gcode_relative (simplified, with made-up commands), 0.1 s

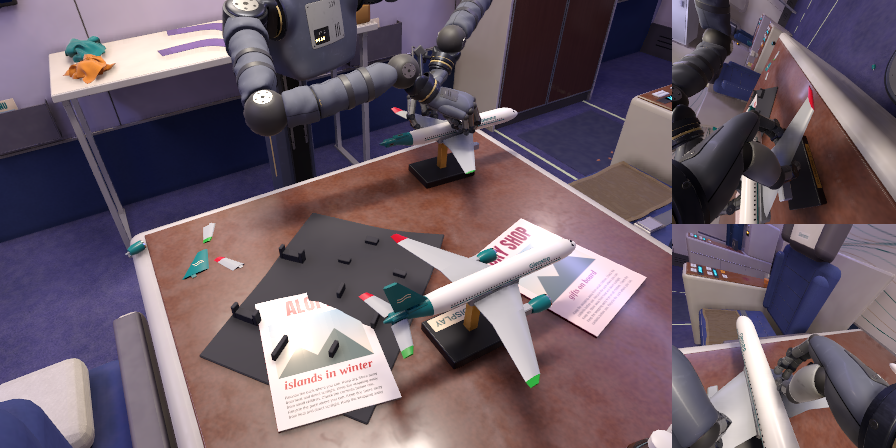R 565 11 861, 2 34 -94, 88 44 18, 1, tips 14 40 123, 24 56 125, 6 56 125, -10 40 66, -22 39 60. L 446 25 827, 35 -17 -92, 26 96 -7, 28, tips 21 -24 123, 23 -67 125, 7 -68 124, -10 -43 56, -22 -42 50. Base. Camera 1138 -937 1444, -58 52 -62, 70 71 -7

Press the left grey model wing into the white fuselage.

T1 G91 G1 X1.3 Y-1.1 Z0.7 A0.0 B0.0 C0.0 S16.5
T1 M100 (thumb) 1.1 -1.0 0.6
T2 G91 G1 X-1.8 Y0.0 Z-0.1 A0.0 B0.0 C0.0 S13.8
